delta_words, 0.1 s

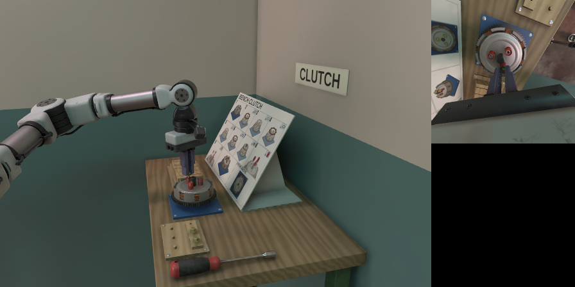R -87 361 861, 0 100 0, -72 0 -69, 9. Base. Camera 464, -1 31 95, 100 2 0

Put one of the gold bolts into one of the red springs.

R right 1 down 4 close 9 B500500500
